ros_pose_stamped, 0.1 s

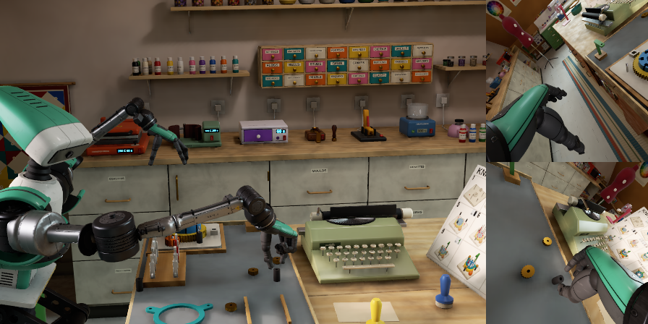R 719 -189 67, 1 0 -100, 77 64 0, 16, tips 15 26 124, 15 69 125, 7 44 74, -10 40 66, -21 39 59. L 418 431 201, 0 -1 -100, -100 0 0, 96, tips 15 12 123, 21 -106 124, 4 -106 125, -13 -107 122, -28 -104 102. Base. Camera 527 -1713 701, 7 97 -23, 100 -8 -2
right_pose: {position: {x: 0.7193, y: -0.1894, z: 0.0666}, orientation: {x: 0.423, y: 0.906, z: 0.001, w: 0.002}}
right_gripper: {position: 0.0158}
right_thumb: {thumb_x: 0.0147, thumb_y: 0.0255, thumb_z: 0.1242}
right_index: {index_x: 0.0148, index_y: 0.0688, index_z: 0.1253}
right_middle: {middle_x: 0.0066, middle_y: 0.0439, middle_z: 0.0745}
right_ring: {ring_x: -0.0097, ring_y: 0.0401, ring_z: 0.0656}
right_little: {little_x: -0.0212, little_y: 0.0388, little_z: 0.0594}
left_pose: {position: {x: 0.4178, y: 0.4306, z: 0.2005}, orientation: {x: 0.707, y: -0.707, z: 0.003, w: 0.004}}
left_gripper: {position: 0.0960}
left_thumb: {thumb_x: 0.0151, thumb_y: 0.0120, thumb_z: 0.1231}
left_index: {index_x: 0.0211, index_y: -0.1057, index_z: 0.1242}
left_middle: {middle_x: 0.0040, middle_y: -0.1062, middle_z: 0.1253}
left_ring: {ring_x: -0.0125, ring_y: -0.1069, ring_z: 0.1216}
left_little: {little_x: -0.0281, little_y: -0.1044, little_z: 0.1022}
base: {forward: 0.0000, left: 0.0000, turn_left: 0.000}

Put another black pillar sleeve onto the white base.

right_pose: {position: {x: 0.7196, y: -0.1894, z: 0.0526}, orientation: {x: 0.423, y: 0.906, z: 0.001, w: 0.002}}
right_gripper: {position: 0.0156}
right_thumb: {thumb_x: 0.0148, thumb_y: 0.0257, thumb_z: 0.1242}
right_index: {index_x: 0.0146, index_y: 0.0687, index_z: 0.1253}
right_middle: {middle_x: 0.0066, middle_y: 0.0440, middle_z: 0.0746}
right_ring: {ring_x: -0.0098, ring_y: 0.0400, ring_z: 0.0655}
right_little: {little_x: -0.0211, little_y: 0.0386, little_z: 0.0589}
left_pose: {position: {x: 0.4181, y: 0.4307, z: 0.2002}, orientation: {x: 0.707, y: -0.707, z: 0.003, w: 0.004}}
base: {forward: 0.0000, left: 0.0001, turn_left: 0.000}
